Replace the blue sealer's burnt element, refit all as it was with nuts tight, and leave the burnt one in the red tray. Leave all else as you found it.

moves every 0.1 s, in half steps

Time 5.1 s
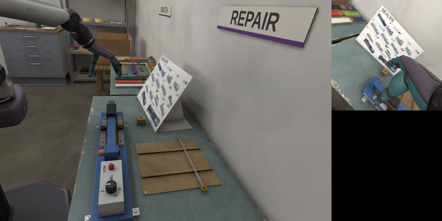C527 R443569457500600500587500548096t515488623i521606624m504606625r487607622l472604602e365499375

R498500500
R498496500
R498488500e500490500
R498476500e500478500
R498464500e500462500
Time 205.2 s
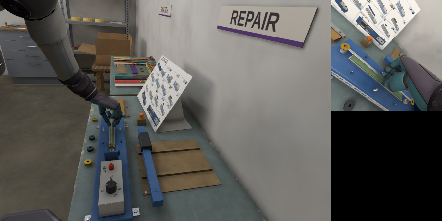C527 R459606417510599492595493531003t515537624i523556625m506555626r490541563l479539557e443498346

R499502496
R501502496
R502502498
hold
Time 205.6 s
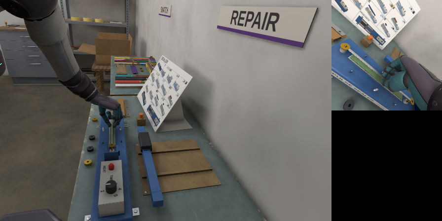C527 R459607417510599492595493531003t515537624i523556625m506555626r490541563l479539557e443498346

R500502500
R498502500
hold
hold
hold
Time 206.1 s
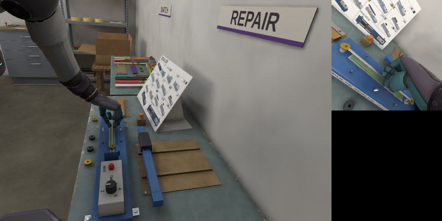C527 R459607417510599492595493531003t515537624i523556625m506555626r490541563l479539557e443498346

R496492501498502498500e502502502
R494486501e501494506
R496488501e501494506
R500494500498500500500e500498502
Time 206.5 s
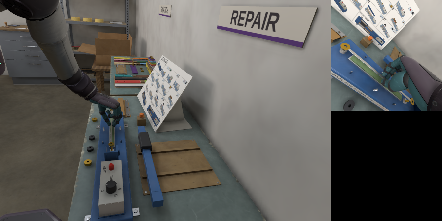C527 R459606417511599491595492530003t515537624i523556625m506555626r490541563l479539557e443498347

R500500502
R498502502
hold
R494500499
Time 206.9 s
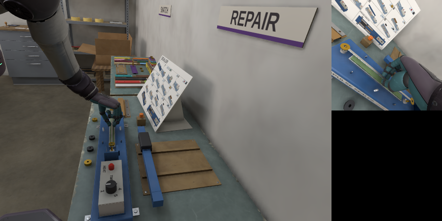C527 R459606417511599490595493531003t515537624i523556625m506555626r490541563l479539557e443498347

R494500497
R497502495
R501502496
R503502496
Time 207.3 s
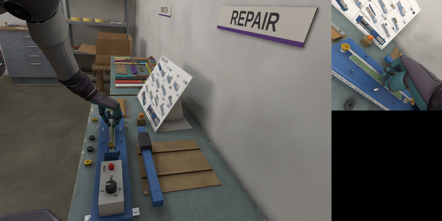C527 R459607417511599490595493531003t515537624i523556625m506555626r490541563l479539557e443499347

R502500498
R500500500
R498500502
R497502504
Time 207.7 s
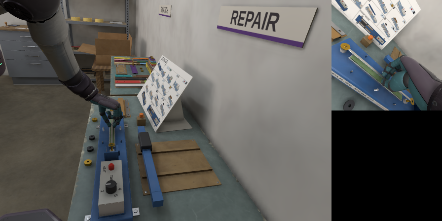C527 R459607417511599490595493531003t515537624i523556625m506555626r490541563l479539557e443499347

R496502501
R496504497
hold
hold
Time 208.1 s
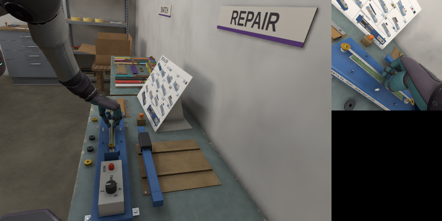C527 R459608417511599490595493531003t515537624i523556625m506555626r490541563l479539557e443499347

hold
R500500498502500500500
R500502498502498502500
hold
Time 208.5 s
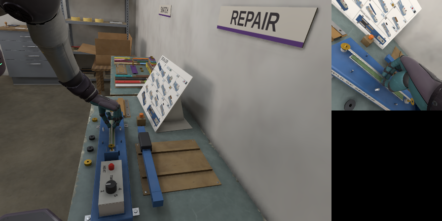C527 R459608417510599491595493531003t515537624i523556625m506555626r490541563l479539557e443499347

R500500498502500502500
R500500498502500500500
hold
R500500500502498500500
